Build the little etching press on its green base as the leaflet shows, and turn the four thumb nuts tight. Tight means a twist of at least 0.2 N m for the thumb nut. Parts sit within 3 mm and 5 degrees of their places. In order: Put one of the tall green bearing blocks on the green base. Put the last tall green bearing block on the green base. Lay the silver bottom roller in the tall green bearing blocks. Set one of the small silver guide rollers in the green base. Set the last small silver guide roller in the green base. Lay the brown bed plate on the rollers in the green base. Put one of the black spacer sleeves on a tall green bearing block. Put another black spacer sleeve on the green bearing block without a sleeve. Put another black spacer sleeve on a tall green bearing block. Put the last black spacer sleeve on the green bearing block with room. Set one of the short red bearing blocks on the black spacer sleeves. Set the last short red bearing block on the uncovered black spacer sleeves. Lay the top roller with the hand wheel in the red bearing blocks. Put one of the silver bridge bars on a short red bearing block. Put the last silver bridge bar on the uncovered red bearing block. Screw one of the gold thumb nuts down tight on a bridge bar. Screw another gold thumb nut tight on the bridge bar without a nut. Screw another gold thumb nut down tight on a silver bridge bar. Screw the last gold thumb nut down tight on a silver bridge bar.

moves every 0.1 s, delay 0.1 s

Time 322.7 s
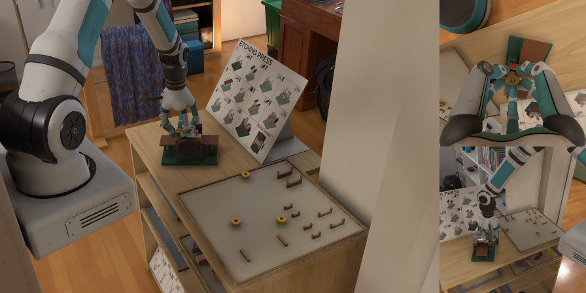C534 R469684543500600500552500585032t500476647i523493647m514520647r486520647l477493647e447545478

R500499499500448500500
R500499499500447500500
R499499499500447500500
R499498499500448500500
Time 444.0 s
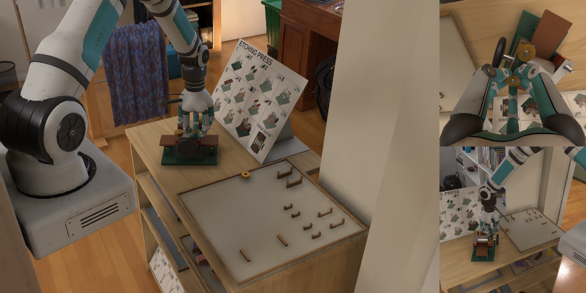C534 R482685543500600500562500578019t500483646i517495646m512513646r490515646l484494646e454549478

R501497500500553500500
R501497500500553500500
R501497499500552500500
R501497499501552499500
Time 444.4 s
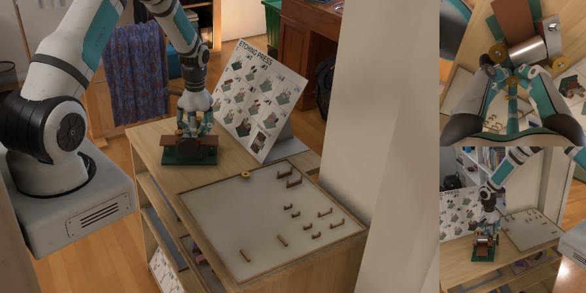C534 R482685543500600500599500511019t500483646i516495646m512514646r490515646l483494646e454549478

R501497499500553499500
R501497499500553500500
R501497499500553500500i468510476m475477476r516472477l529510478
R501497499501553500500
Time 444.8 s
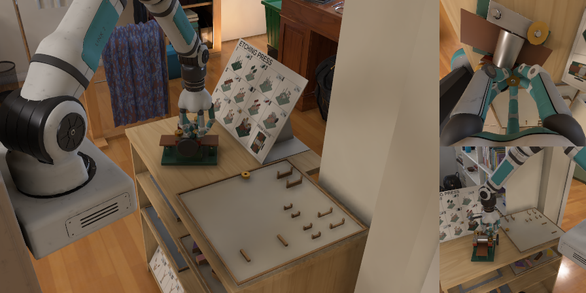C534 R482685543500600499579500439019t500483646i516493646m514513646r492516646l483496646e454549478

R501497498500553500500t501522485i470514477m471480476r513470477l530504479
R500497497500543500500t501521486i475517479m470484478r510467477l534498478
R499496497500529500500t501522486i479521481m469487479r507466477l535492478
R499496497500521499500t501522485i482523481m468488478r503465477l535488477
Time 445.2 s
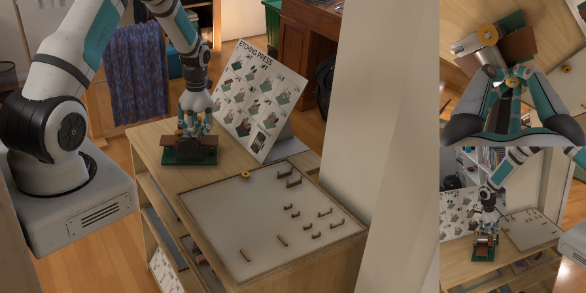C534 R483686543500600500515500401019t500484646i508487644m515507645r499519645l482505645e454549478

R500496498500519500500t501522485i482526481r501464477l535486477
R500496498500518500500t501522485i483527481m467488478r500463477l535484477
R499496498500518500500t501523485i483529481m468488478r500463477l536484477
R500499499500498500500t501523485i483530481r499462477l536482477
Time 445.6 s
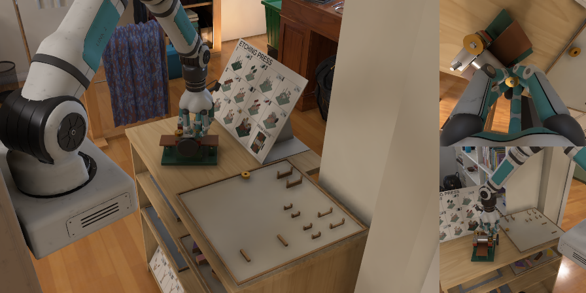C534 R483686543500600500488500401018t500483646i509487645m514509645r499518645l482503645e454549478

Rt501523485i484532480m467488478r498462476l537480476
Rt501523485r498461476l537480476
R499499499t501523485l538482475
Rt501523485i482530479
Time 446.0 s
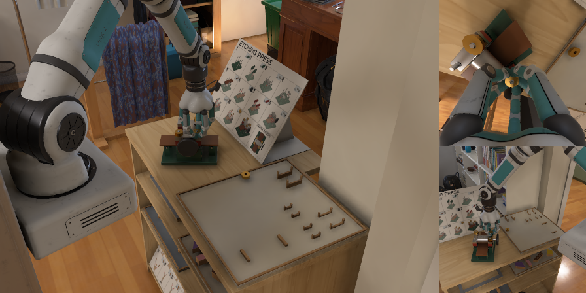C534 R483686543500600500494500400018t500483646i510489645m510512645r496518645l481501646e454549478

Rt501523484m476483478l538492474
R499499499500500500500t500523485i475493484m490474480r520473476l522527480
R500499500i481492489r527478476
Rt500520487i491492496m508480493r533496484l520523481
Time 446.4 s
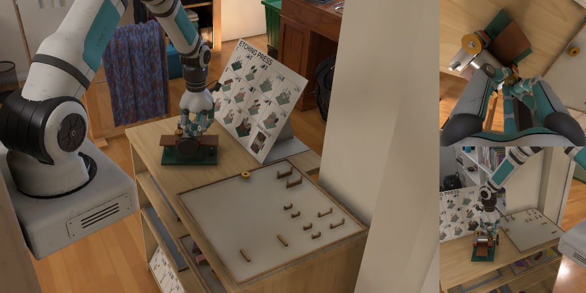C534 R483685543500600500494500400019t500485645i498512632m486511634r481498640l492484642e454549478

Rr524495488l520521481
hold
Ri490492495
R502500496t500510495i496498498m502490497r511496495l511509492
R500500497500500500500t500499500i501500500m499500500r499500500l499500500
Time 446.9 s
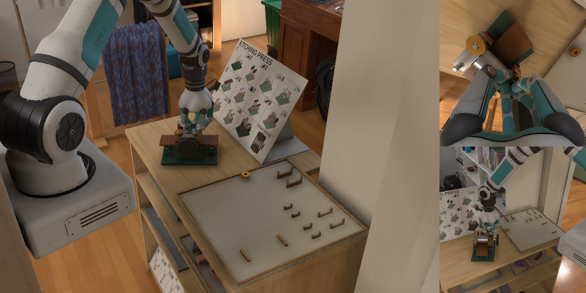C534 R482685544500600500494500400016t500486644i499511633m486511635r484495638l492486643e454549478

R499500497500501500500i502500500m498500500l497501500
Rt500499499i503500500m499500500r499501500l496501500
Rt500499499i504499501m501500500r500503500l495502500
Rt500499499i504499501m502500500r500503500l495502500
